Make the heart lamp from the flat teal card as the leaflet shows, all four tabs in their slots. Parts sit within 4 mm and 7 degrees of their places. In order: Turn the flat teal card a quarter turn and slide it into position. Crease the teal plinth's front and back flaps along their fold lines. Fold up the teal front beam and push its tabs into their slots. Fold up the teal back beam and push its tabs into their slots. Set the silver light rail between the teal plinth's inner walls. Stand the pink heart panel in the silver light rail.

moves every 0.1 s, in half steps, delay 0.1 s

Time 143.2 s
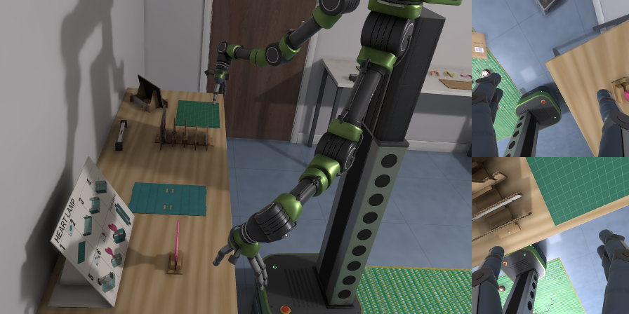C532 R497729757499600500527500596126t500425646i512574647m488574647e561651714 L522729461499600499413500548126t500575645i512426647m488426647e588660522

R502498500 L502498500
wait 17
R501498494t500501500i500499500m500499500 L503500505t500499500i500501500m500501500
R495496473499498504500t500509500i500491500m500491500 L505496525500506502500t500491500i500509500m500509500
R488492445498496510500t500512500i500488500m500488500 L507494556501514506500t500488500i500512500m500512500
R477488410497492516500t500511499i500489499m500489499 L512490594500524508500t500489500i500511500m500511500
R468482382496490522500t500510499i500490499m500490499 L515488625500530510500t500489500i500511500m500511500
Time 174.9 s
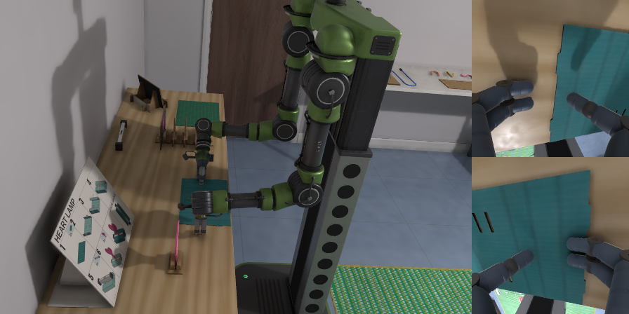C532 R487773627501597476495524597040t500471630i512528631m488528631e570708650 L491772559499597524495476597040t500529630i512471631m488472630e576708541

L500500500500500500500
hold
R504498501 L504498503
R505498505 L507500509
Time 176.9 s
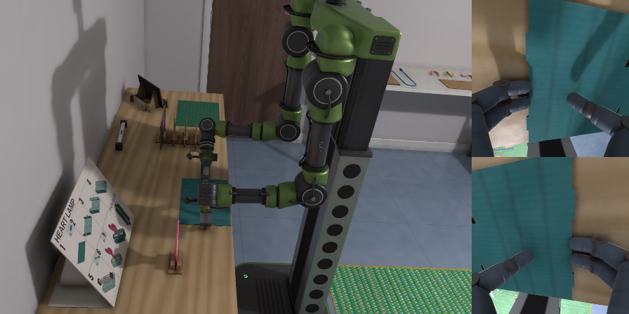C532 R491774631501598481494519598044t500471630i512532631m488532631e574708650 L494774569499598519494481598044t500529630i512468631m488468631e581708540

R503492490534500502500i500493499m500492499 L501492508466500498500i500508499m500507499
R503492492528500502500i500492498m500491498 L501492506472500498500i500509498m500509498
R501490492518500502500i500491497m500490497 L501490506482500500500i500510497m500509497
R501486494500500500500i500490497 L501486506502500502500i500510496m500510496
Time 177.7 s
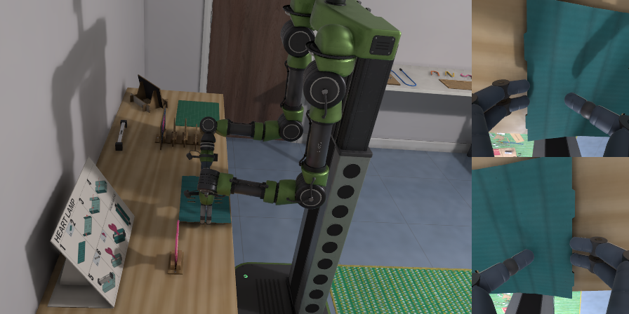C532 R491771630500600494494506600044t500471630i512532632m488532632e575708651 L494771570500600506494494600041t500524628i512466633m488466633e581708540

Ri500487495m500487495 L501488508t500510504i500506497m500506497
Rm500486495 Li500507497m500507497
Ri500487495m500486495 Lt500512505i500509496m500509496
Ri500488496 L501500508502500500500i500512496m500512496
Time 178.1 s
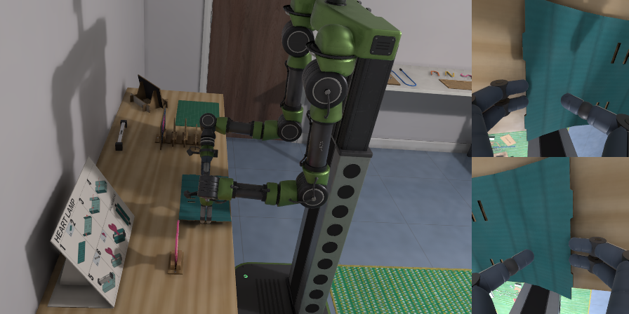C532 R491768630501598482494518598042t500471630i512530630m488530631e575708650 L494768570499598518494482598043t500524628i512464633m488464632e582708540

Ri500488496 Li500513496m500513496
Li500515496m500515496
R502496486494500501500i500488497m500488496 L501496508506500501500i500516495m500516495
R502488484488498500500 L501486510512500502500i500517495m500517495
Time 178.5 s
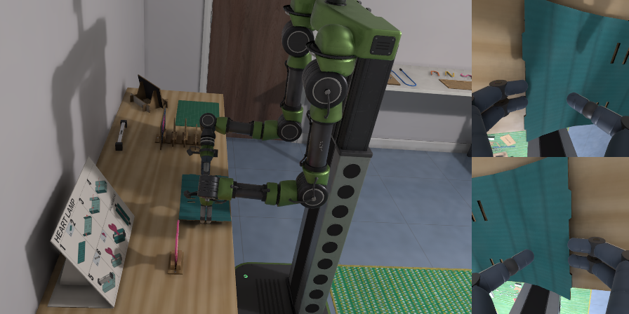C532 R491768630501598482494518598041t500471630i512529630m488529630e575708650 L494768570499598518494482598047t500529629i512465632m488465631e582708540

R501482478486498500500m500487497 L500480514514500502500i500518495m500518495
R501482474i500487497 L499480520i500518495m500518495
R502484470 L501482524506500499500i500518495m500518495
R502486468 L500486530i500518495m500518495
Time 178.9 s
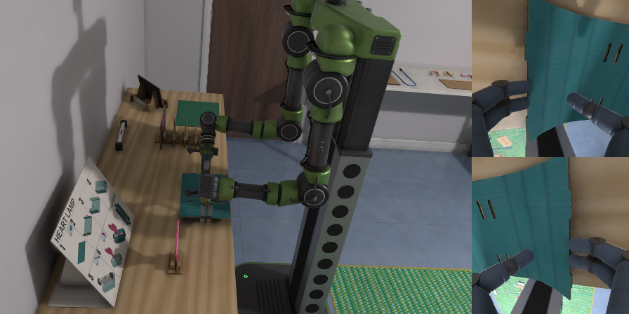C532 R491765629501597478494522597041t500471630i512529630m488529630e574708650 L494765571498597522494478597044t500529629i512468630m488468630e582707540

R502488466m500486497 L500488534i500518495m500518496
R502488466 L500488534i500514497m500514498
R503490464i500492500m500492500 L500490534i500508501m500508501
R503490464i500497502m500496502 L500492534i500502502m500502503
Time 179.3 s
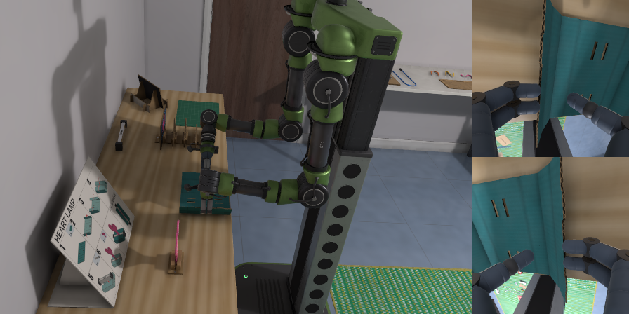C532 R491761625501597477494523597033t500471630i512521626m488521626e575708650 L494761575498597523494477597029t500529629i512483624m488483624e582707540

R503492462i500501504m500500504 L500492532i500498504m500497504
R503494464i500504505m500503505 L500494532i500494505m500494506
R504498466i500506505m500505505 L500496530i500492506m500491507
R504502470i500507505m500507505 L500500528i500490506m500490506
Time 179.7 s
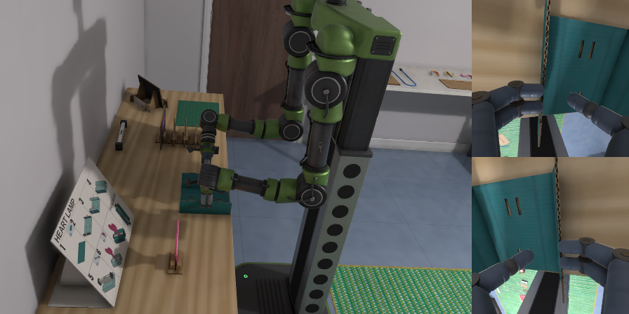C532 R491759620501597477494523597030t500471630i512518627m488518627e575708651 L494759580499597523494477597028t500529629i512484626m488484626e581708540

R503504474i500508505m500508505 L501504522i500490505m500489506
Ri500509505m500509505 L500508514i500490505m500489505
Ri500509505m500509505 Li500490505m500490505
Ri500509504m500508504 Lm500490505
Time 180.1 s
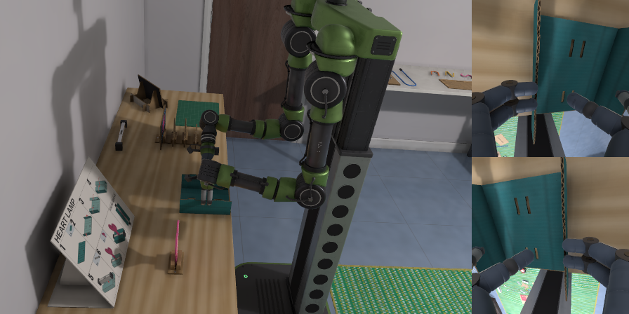C532 R492757616501597477493523597035t500471630i512523629m488523629e576708651 L493758583498597523494477597036t500529629i512476629m488476629e580708539

Ri500508504m500508504 Li500492505m500491505
Ri500508504m500507504 Li500492504
Rm500506504 Li500493504m500492504
Lm500493504
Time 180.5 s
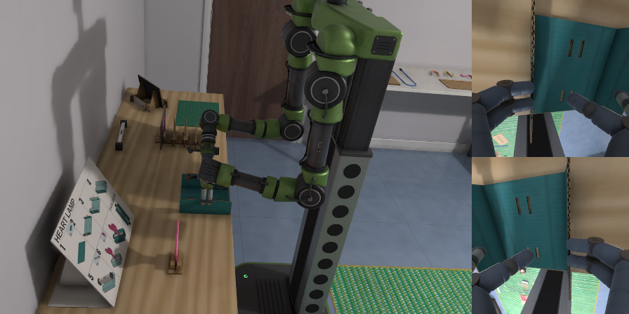C532 R492757616501597477493523597040t500471630i512528630m488528630e575708651 L493757584498597523494477597040t500529629i512472630m488472630e580708539

R501516504t500505500i500497501m500496501 L503516494t500495500i500507502m500505502
R500514516i500494501 L502514482i500510501m500510501
R500514532t500505500m500495501 L502514466t500495500i500505501m500505501
R498512546498500498500t500505500i500496501m500496501 L504512452502500500500t500495500i500504501m500504501
